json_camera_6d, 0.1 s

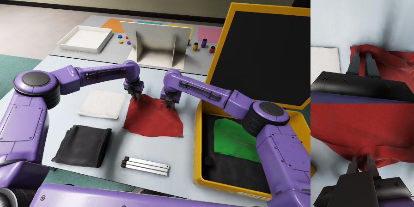R 79 10 758, 2 54 84, -95 -25 18, 25. L -108 -40 793, 1 54 84, 95 24 -17, 18. Base. Head 6 54. Camera 643, 0 -58 -81
{"right": {"position": [0.079, 0.010, 0.758], "rotation": [-0.301, 0.806, -0.510, -0.954, -0.245, 0.175], "gripper": 0.025}, "left": {"position": [-0.108, -0.040, 0.793], "rotation": [0.299, -0.807, 0.510, 0.954, 0.244, -0.172], "gripper": 0.018}, "base": [0.000, 0.000, 0.000], "head": [0.100, 0.950]}

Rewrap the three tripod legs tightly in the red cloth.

{"right": {"position": [0.086, 0.012, 0.758], "rotation": [-0.301, 0.806, -0.510, -0.953, -0.245, 0.175], "gripper": 0.030}, "left": {"position": [-0.111, -0.040, 0.793], "rotation": [0.299, -0.806, 0.510, 0.954, 0.245, -0.172], "gripper": 0.021}, "base": [0.000, 0.000, 0.000], "head": [0.100, 0.951]}
